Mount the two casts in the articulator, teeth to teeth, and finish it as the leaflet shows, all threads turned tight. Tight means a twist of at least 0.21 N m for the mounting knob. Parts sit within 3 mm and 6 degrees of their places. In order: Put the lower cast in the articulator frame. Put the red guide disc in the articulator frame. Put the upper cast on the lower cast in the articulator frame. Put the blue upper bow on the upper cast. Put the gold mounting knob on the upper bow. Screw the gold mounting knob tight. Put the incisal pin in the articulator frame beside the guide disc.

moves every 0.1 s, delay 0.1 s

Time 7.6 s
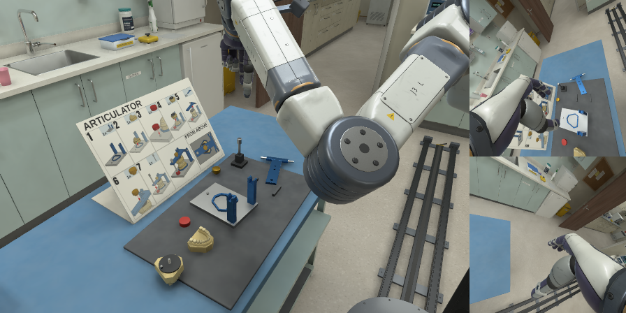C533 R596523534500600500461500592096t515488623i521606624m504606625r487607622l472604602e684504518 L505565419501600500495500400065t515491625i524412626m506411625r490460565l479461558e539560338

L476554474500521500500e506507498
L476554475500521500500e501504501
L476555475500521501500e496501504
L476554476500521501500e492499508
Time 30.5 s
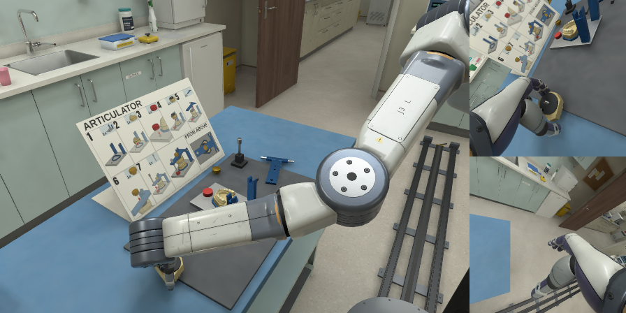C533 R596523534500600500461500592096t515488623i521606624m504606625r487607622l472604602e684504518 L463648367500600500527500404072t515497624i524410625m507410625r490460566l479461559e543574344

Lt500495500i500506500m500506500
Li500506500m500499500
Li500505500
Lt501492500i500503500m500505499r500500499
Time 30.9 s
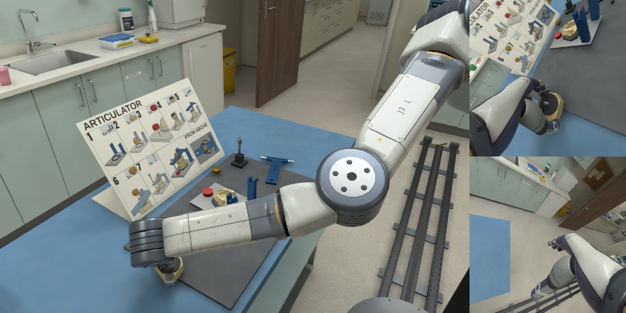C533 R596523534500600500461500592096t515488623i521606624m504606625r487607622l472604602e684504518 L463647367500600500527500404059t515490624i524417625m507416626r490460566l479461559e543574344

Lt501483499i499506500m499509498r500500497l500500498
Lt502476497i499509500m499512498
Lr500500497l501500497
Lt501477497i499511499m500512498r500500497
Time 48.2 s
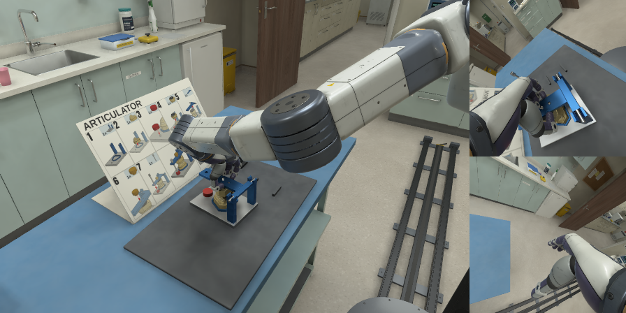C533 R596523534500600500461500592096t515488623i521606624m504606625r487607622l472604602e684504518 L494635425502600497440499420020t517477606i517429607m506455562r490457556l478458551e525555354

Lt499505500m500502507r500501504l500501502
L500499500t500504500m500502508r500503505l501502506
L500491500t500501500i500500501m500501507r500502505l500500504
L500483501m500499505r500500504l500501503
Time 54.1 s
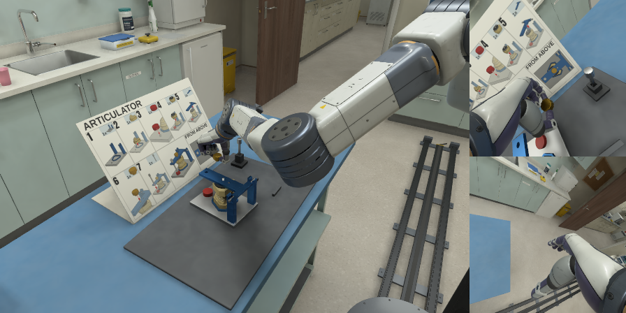C533 R596523534500600500461500592096t515488623i521606624m504606625r487607622l472604602e684504518 L485636458500600500578500437012t518472607i518436608m506455563r490458556l478459551e527571364

L504488482500464499500
L505490483499465500500
L505491482499464500500
L505492483499464499500
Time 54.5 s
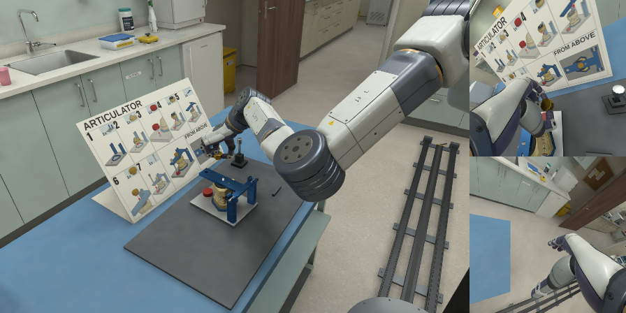C533 R596523534500600500461500592096t515488623i521606624m504606625r487607622l472604602e684504518 L487631450499600501599501484012t518472607i518436608m506455563r490458556l478459551e533579364

L505493483499465499500
L505493483499465499500e506515519
L505494482499465499500e505513520
L504496484499468499500e506512519
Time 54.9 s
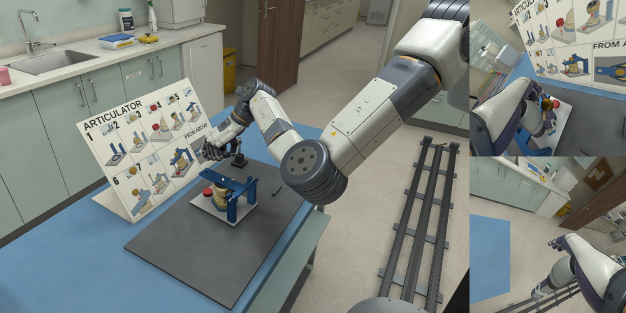C533 R596523534500600500461500592096t515488623i521606624m504606625r487607622l472604602e684504518 L489627443499600501594501534012t518472607i518436608m506455563r490458556l478459551e536586371

L504498488499475499500e505510516
L504499492500480499500e483485504
L503499493500481499500e463458495
L502498487499476499500e455442495
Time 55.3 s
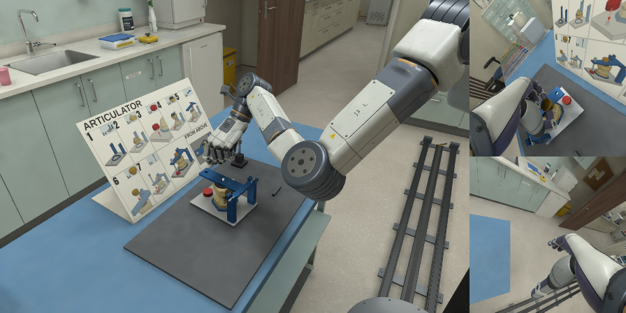C533 R596523534500600500461500592096t515488623i521606624m504606625r487607622l472604602e684504518 L490626437499600501574500567012t518472607i518436608m506455563r490458556l478459551e536587376

L503498483500470498500e462445501
L503499482500468498500e474458503
L504500485500471499500e485472504
L504502488500478499500e492485503
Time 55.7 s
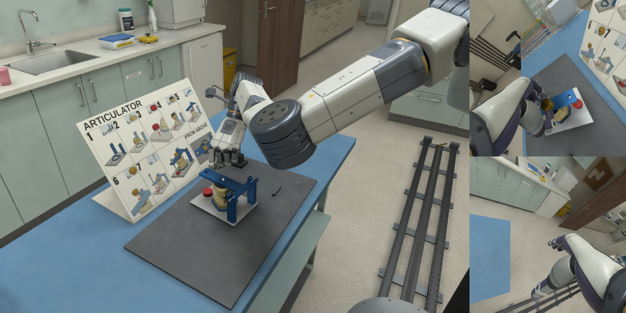C533 R596523534500600500461500592096t515488623i521606624m504606625r487607622l472604602e684504518 L491625431499600500542500591012t518472607i518436608m506455563r490458556l478459551e521566375

L502503491500484499500e496493502
L501505494500488499500e498498502
L501506496500492499500e499499502
L501506498500495499500e500500501
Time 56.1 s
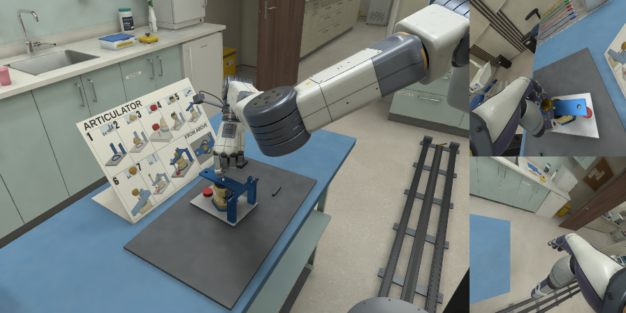C533 R596523534500600500461500592096t515488623i521606624m504606625r487607622l472604602e684504518 L492626427499600500517500599012t518472607i518436608m506455563r490458556l478459551e519562376

L500503499
hold
hold
hold
L501501500
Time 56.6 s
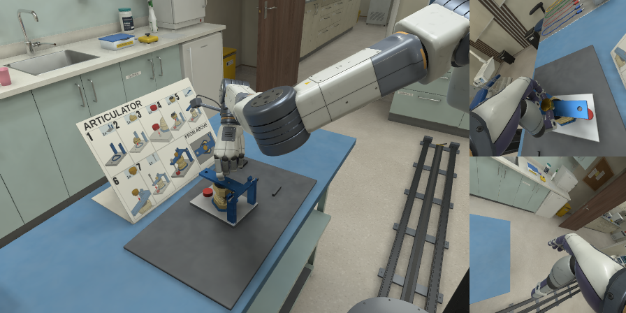C533 R596523534500600500461500592096t515488623i521606624m504606625r487607622l472604602e684504518 L492628427500600500512500599012t518472607i518436608m506455563r490458556l478459551e519562376

L501503500501500501500
L501505500502500501500
L500505500
L501505500501500501500
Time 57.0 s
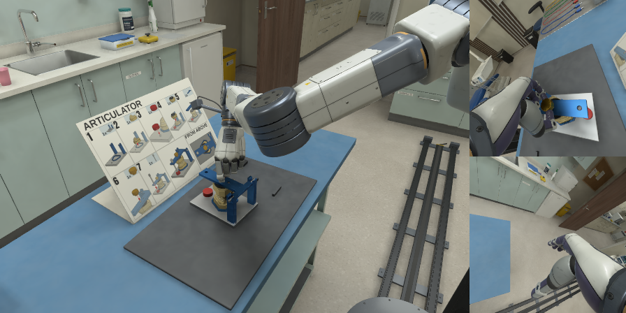C533 R596523534500600500461500592096t515488623i521606624m504606625r487607622l472604602e684504518 L493630427499600502512499599012t518472607i518436608m506455563r490458556l478459551e519562376

L501505500
L500504500
hold
hold
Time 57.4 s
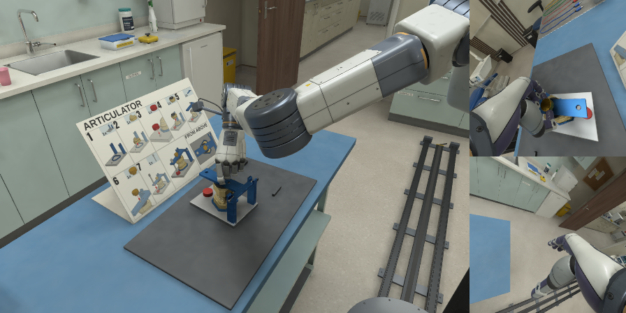C533 R597523534500600500461500592096t515488623i521606624m504606625r487607622l472604602e684504518 L493631427498600502512498599012t518472606i518436608m506455563r490458556l478459551e519563375

hold
L499501500499512499500
L498500500498525499500t499490495i502513494r499499500
L498500499498540499500
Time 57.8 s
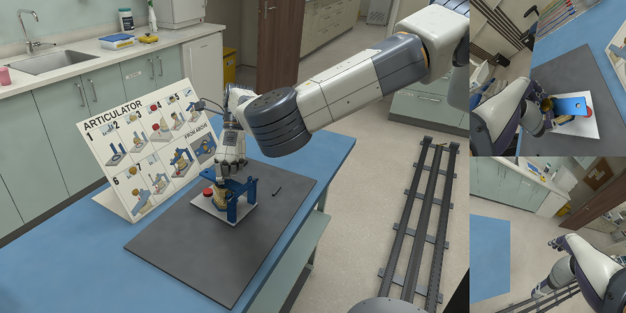C533 R596523534500600500461500592096t515488623i521606624m504606625r487607622l472604602e684504518 L493631427499600501523499597012t518472606i518436608m506455563r490458556l478459551e519562375

L498501499499552500500
L498500499500558500500
L498500499500559500500
L498501499500558500500
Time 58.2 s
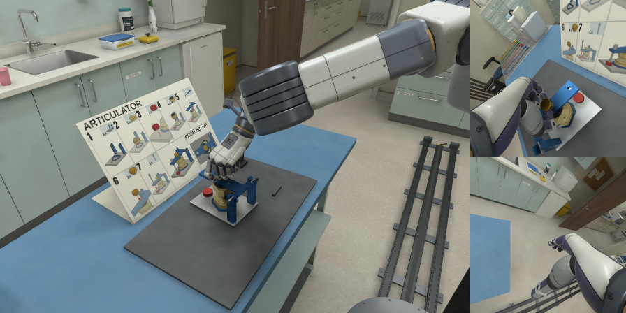C533 R597523534500600500461500592096t515488623i521606624m504606625r487607622l472604602e684504518 L492631426500600500583500556012t517472606i518436608m506455563r490457556l478459551e516549367

L499500500500559500500
L499500501500559500500
L498500502501558500500
L499500502501555499500
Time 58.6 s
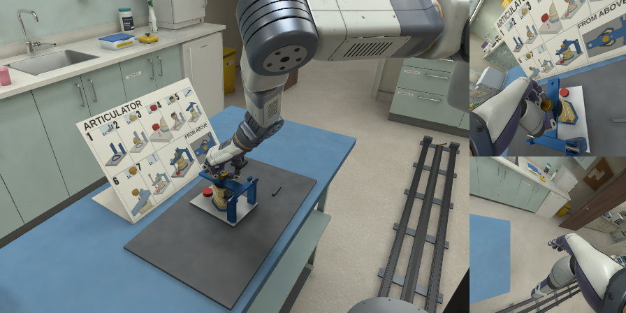C533 R596523534500600500461500592096t515488623i521606624m504606625r487607622l472604602e684504518 L491631426499600500597501474011t516472606i518436608m506455563r489457556l478459551e515523366

L499500501500552499500
L499500500500540500500
L499500499500523500500
L500501500500512500500
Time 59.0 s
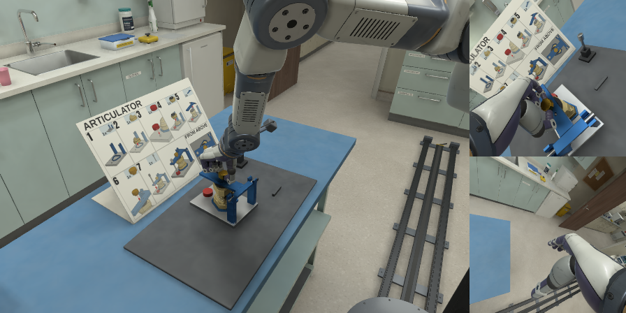C533 R596523534500600500461500592096t515488623i521606624m504606625r487607622l472604602e684504518 L491631427500600500560500420011t517472606i518436608m506455563r489457556l478459551e516513365

L500500500501509500500
L500500500501509500500
L499500501501510500500
L499500501500510500500
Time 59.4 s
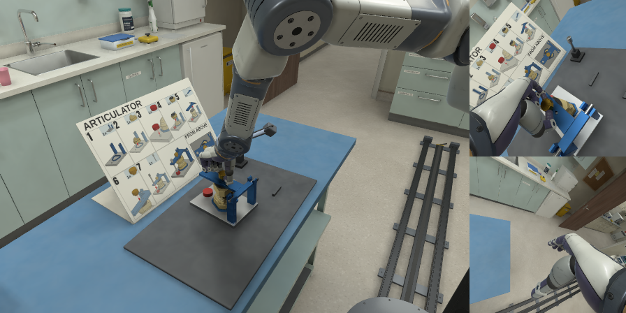C533 R596523534500600500461500592096t515488623i521606624m504606625r487607622l472604602e684504518 L491631427500600500548500413011t517472606i518436608m506455563r489457556l478459551e517515363

L499500501500509500500
L499500500500509500500
L499500500500510500500
L500501500500510500500
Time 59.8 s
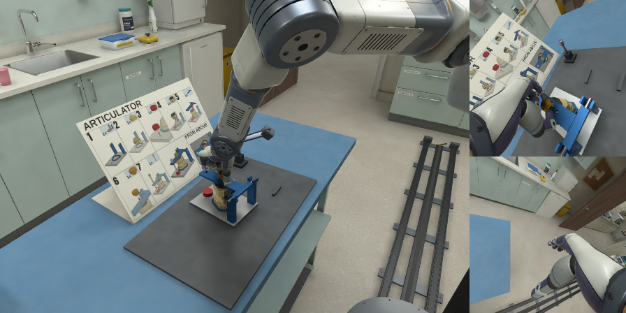C533 R596523534500600500461500592096t515488623i521606624m504606625r487607622l472604602e684504518 L491631427500600500536500407011t517472606i518436608m506455563r489457556l478459551e518518358

L500501500500510500500
L500501500500515500500
L500501501500523499500
L500500502500529499500
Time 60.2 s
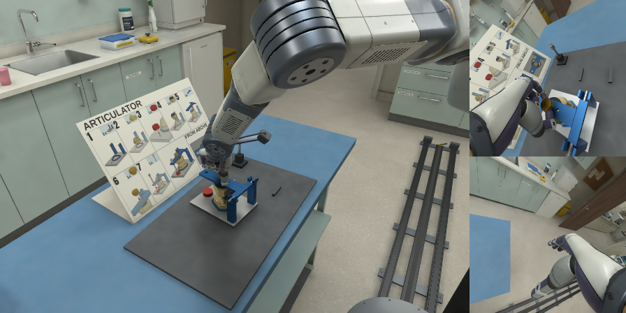C533 R597523534500600500461500592096t515488623i521606624m504606625r487607622l472604602e684504518 L491631427500600500517500401011t517472606i517436608m506455563r489457556l478459551e520523354

L500500501500532500500
L501501501500540500500
L501501502500550500500
L501500502500557500500
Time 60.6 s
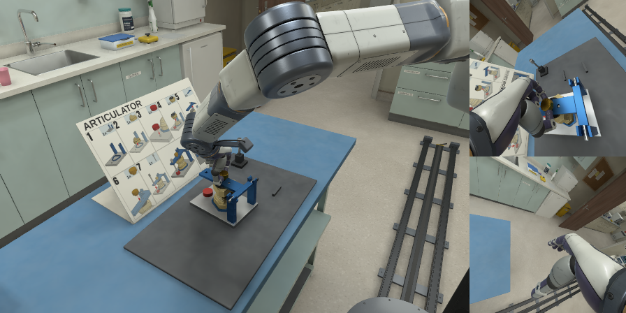C533 R596523534500600500461500592096t515488623i521606624m504606625r487607622l472604602e684504518 L491631427500600500465500406011t517472606i517436608m506455563r489457556l478459551e518528357

L501501501500559500500
L502501501499558500500
L502501500499558500500
L502501500499559500500
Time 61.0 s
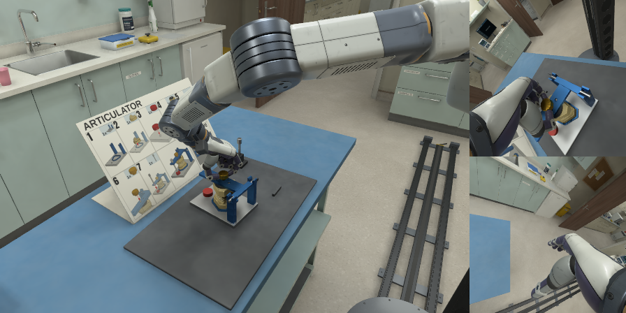C533 R596523534500600500461500592096t515488623i521606624m504606625r487607622l472604602e684504518 L492631428500600501407500464011t517472606i517436608m506455563r489457556l478459551e512535373

L502501500499559500500e495506538
L501501499499554500500
L501500499499548501500t501490496
L501501499499532501500
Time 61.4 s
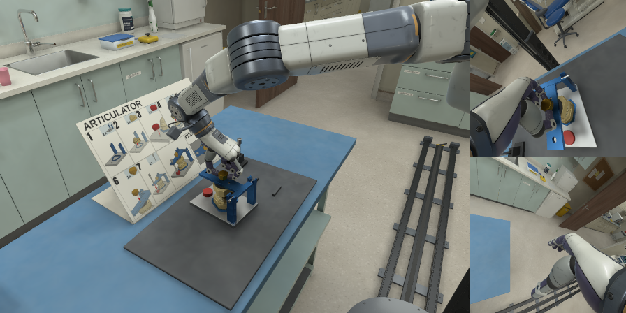C533 R596523534500600500461500592096t515488623i521606624m504606625r487607622l472604602e684504518 L492631427501600500410500543011t517472606i517436608m506455563r489457556l478459551e510538387

L500501500500514500500
L500501500500503500500
hold
Lt500492497i502511495
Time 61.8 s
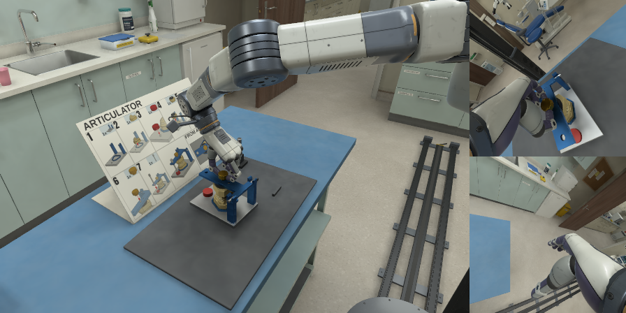C533 R596523534500600500461500592096t515488623i521606624m504606625r487607622l472604602e684504518 L492631427500600500420500561011t517472606i517436608m506455563r489457556l478459551e510538390

L500501500500499500500t500496499i501505498
L500501500500498500500t500501500i500499500
L500501500500490500500t500503500i500498500
L500501500500481500500t499505501i499496500
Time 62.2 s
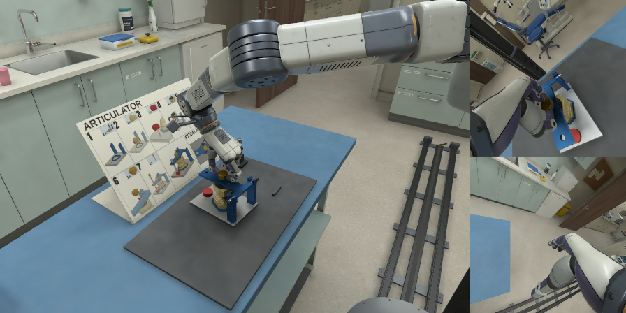C533 R596523534500600500461500592096t515488623i521606624m504606625r487607622l472604602e684504518 L492631427500600500419500558013t517473607i517434608m506455563r489457556l478459551e510538390

L499501500500466500500t499506500i499494500m500501504r500502503l500501503
L499500501500451500500m500502507r500501503
L498500500500443500500t500501499i500498499m500502507r500502507l501502506
L498499500501441500500m500501507r500500504l501500504
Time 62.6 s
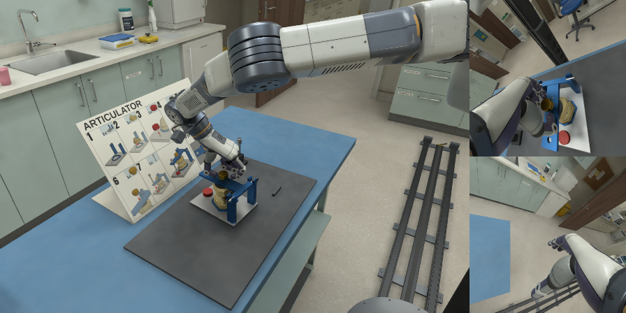C533 R596523534500600500461500592096t515488623i521606624m504606625r487607622l472604602e684504518 L492632428500600499400500506021t516479607i517428608m506456568r490458559l478460553e510538385

L498499499501441500500i500501500m500500505r500501503l501500502
L498499499501441500500r500500502l500500502
L499499499501441500500
L499499500501441500500t500499500r500500502
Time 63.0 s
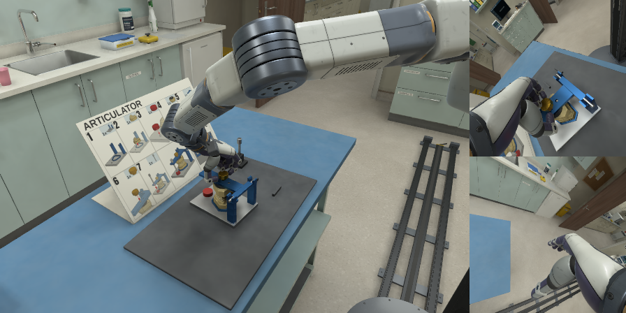C533 R596523534500600500461500592096t515488623i521606624m504606625r487607622l472604602e684504518 L491632427500600499430500429020t516478606i517429608m506457574r490459563l478460557e513534369

L500499499501442500500r500500502l501500502
L500500498500444501500e513484471
L500499499500457501500r500501501
L500499501501475501500m500500501r500501501
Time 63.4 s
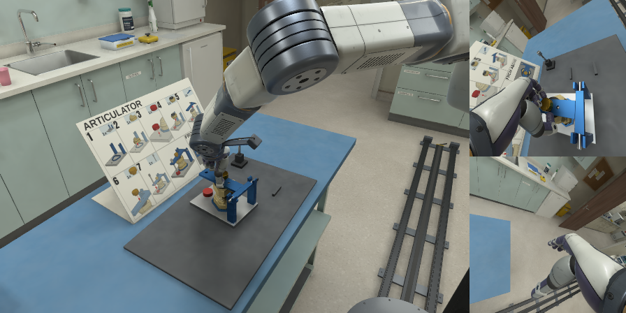C533 R596523534500600500461500592096t515488623i521606624m504606625r487607622l472604602e684504518 L491632427500600499503499400019t516477606i517429608m506457574r490459565l479461559e519526356

L500500500501487500500
L500500501501491500500
L500500500500492500500
L500500500500492500500
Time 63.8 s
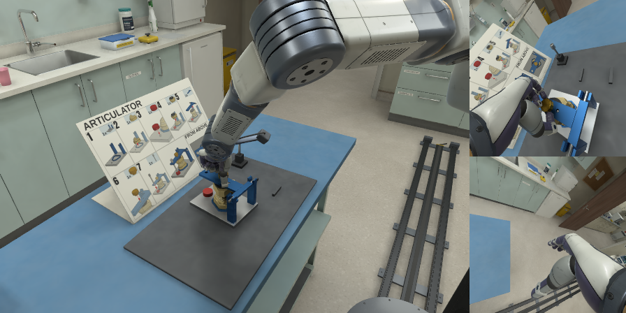C533 R596523534500600500461500592096t515488623i521606624m504606625r487607622l472604602e684504518 L491632427500600500523500403019t516477606i517429608m506457574r490460566l479461560e520523354

L500499499500491501500
L500499500500491501500
L500500500500492500500
L500501500500492500500
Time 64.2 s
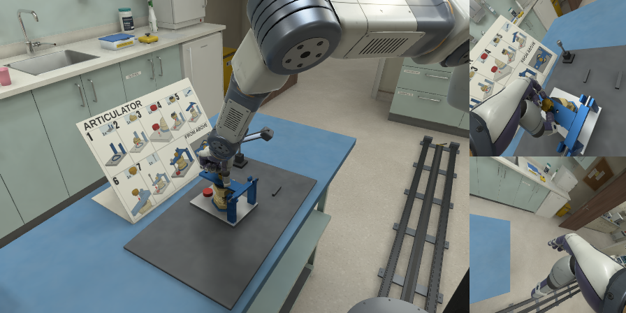C533 R596523534500600500461500592096t515488623i521606624m504606625r487607622l472604602e684504518 L491631427500600500535500406019t516477606i517429608m506457574r490460566l479461560e518519357

L500500500500491500500
L501501500500491500500e495488516
L501500500500492500500
L500500499500490500500
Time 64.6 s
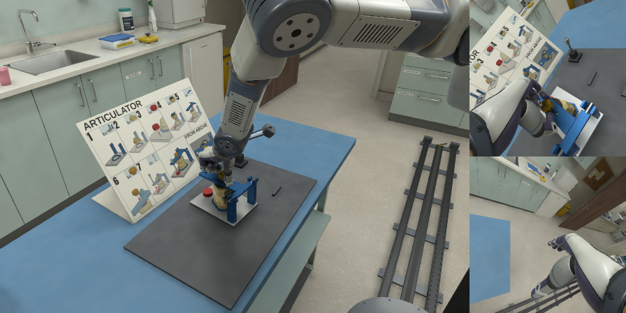C533 R596523534500600500461500592096t515488623i521606624m504606625r487607622l472604602e684504518 L491631427500600501547500412019t516477606i517429608m506457574r490460566l479461560e517515363

L500500500500480500500
L501501499500471500500
L501501498499467500500
L500500499500460500500
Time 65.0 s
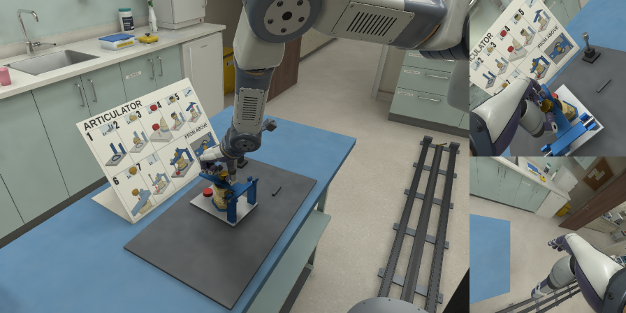C533 R596523534500600500461500592096t515488623i521606624m504606625r487607622l472604602e684504518 L491631427500600501572501431019t516477606i517429608m506457574r490460566l479461560e515512369

L500500499500450500500
L501501498500443499500
L501501498500442499500
L502501499500441499500
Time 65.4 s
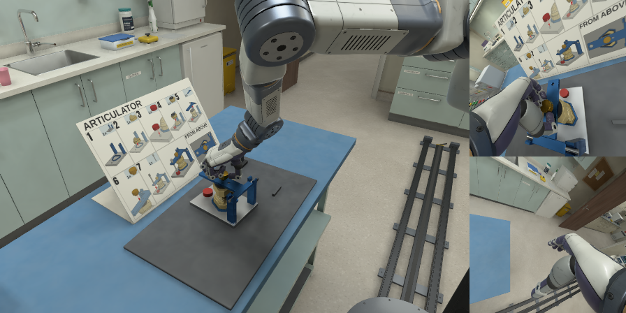C533 R597523534500600500461500592096t515488623i521606624m504606625r487607622l472604602e684504518 L491631426500600501600500496019t516477606i517429608m506457574r490460566l479461560e514520368

L502501500499440499500e515592492
L502501501499441499500
L502500503499441500500
L502501503499444501500
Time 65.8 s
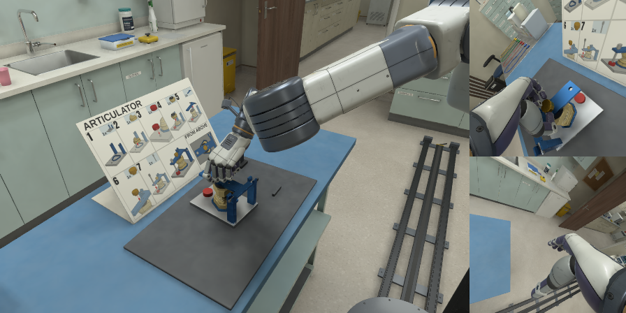C533 R596522534500600500461500592096t515488623i521606624m504606625r487607622l472604602e684504518 L492631425501600501568499573019t516477606i517429608m506457574r490460566l479461560e519554365

L501501504500450501500e505529530
L500501502500465500500e497506522
L499499501500483500500
hold
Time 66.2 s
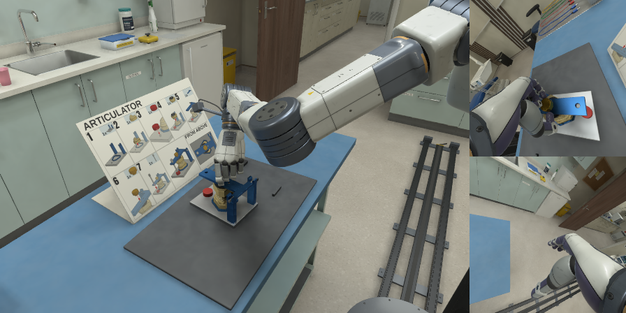C533 R596523534500600500461500592096t515488623i521606624m504606625r487607622l472604602e684504518 L493631426500600500513500599019t516477606i517429608m506457574r490460566l479461560e521567376

hold
Lt500499500i500502500
L499500501500502500500t501495500i501505500
L499501501500503500500i501505500
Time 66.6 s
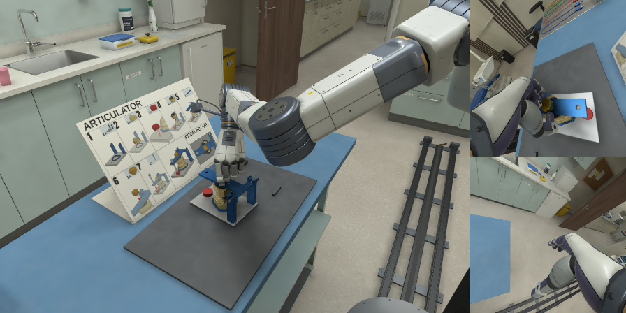C533 R596523534500600500461500592096t515488623i521606624m504606625r487607622l472604602e684504518 L493631426500600500512500599018t516477606i517430608m506457574r490460566l479461560e521567376

L500500500500503501500i501505500
L500500499500506500500t500499500i500501500
L500500499500515500500t500499499i500504498m500500499r500500499l500500499
L500500499500525500500t500494497i501509496m500500497r500500497l500500497
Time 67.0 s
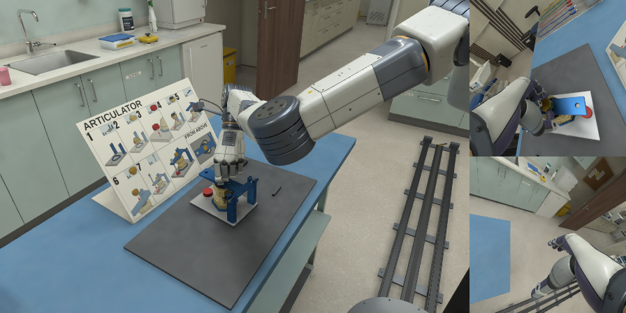C533 R596523534500600500461500592096t515488623i521606624m504606625r487607622l472604602e684504518 L492631426500600500520500598013t517473607i518434608m506457574r490460566l479461560e521567375

L499500499500539500500t500489496i502512494
L498500499500551500500m500500497r500500497
L499500499500557501500t501488496i502512495m500500497r500500497l501499498
L499499500500558501500m500500497l501499498
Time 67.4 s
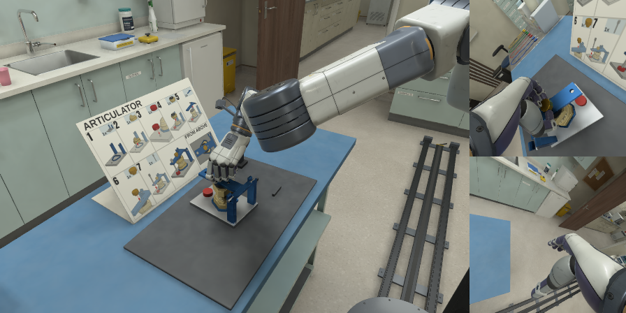C533 R596523534500600500461500592096t515488623i521606624m504606625r487607622l472604602e684504518 L492632426500600500573500569011t517473606i518436607m506457571r490460563l479460557e518556368

L499499500500558500500t501488495m500500497r500500497l501499498
L498500501500558499500m500500497r500499497l500500498
L498500501500558500500e497435510
L498499502501557500500m500500497r500499497l500500498
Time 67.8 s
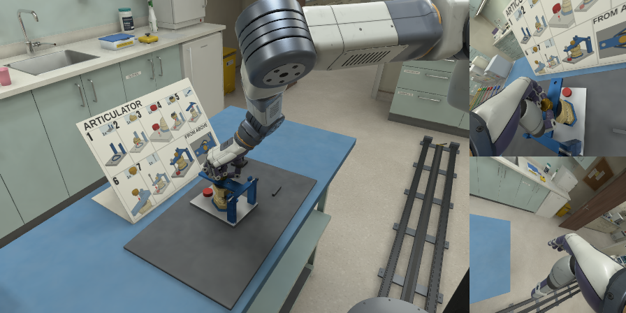C533 R596523534500600500461500592096t515488623i521606624m504606625r487607622l472604602e684504518 L491632426499600500600501491011t518472606i518436608m506457567r490460559l479460554e514528365

L498499502501554499500
L499500501500549499500
L499500499500539500500i502513494m500499498r500499499l500499498
L499500499500523500500
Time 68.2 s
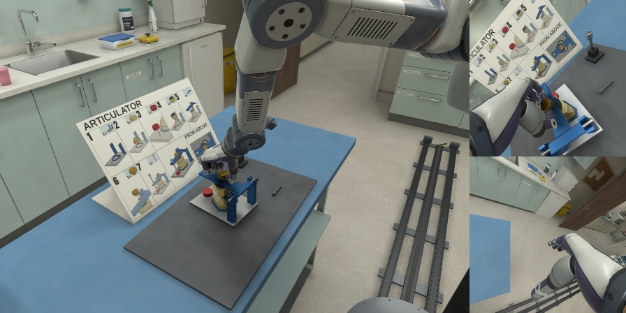C533 R596523534500600500461500592096t515488623i521606624m504606625r487607622l472604602e684504518 L491631427500600500567500425010t518471606i517435608m506457565r490459557l478459552e515513367

L499500500501512500500
L499500501501508500500m500499499r500499499
L499500501500508499500
L499500501500508499500
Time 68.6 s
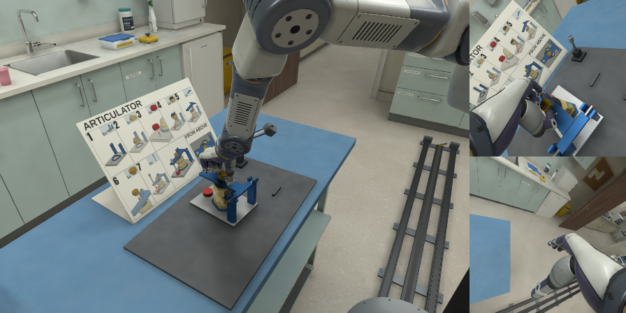C533 R596523534500600500461500592096t515488623i521606624m504606625r487607622l472604602e684504518 L491631427500600500551500414011t518472606i517435608m506455563r490458556l478459551e516514364

L499500501500508500500
L500500500500508500500
L499500500500508500500
L500500500500508500500
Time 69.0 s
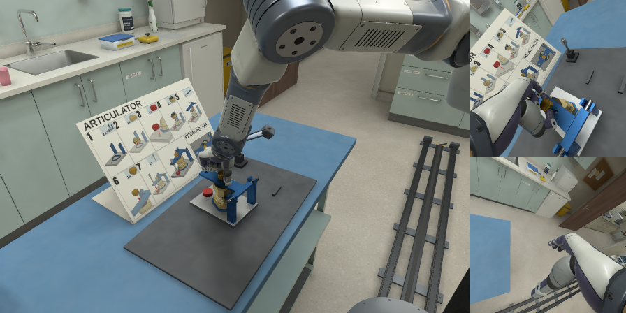C533 R596523534500600500461500592096t515488623i521606624m504606625r487607622l472604602e684504518 L491631427500600500540500408011t518472606i517435608m506455563r490458556l478458551e517516361

L499500500500508500500
L499500500500509500500
L500500500500509500500
L500500500500509500500e503510492
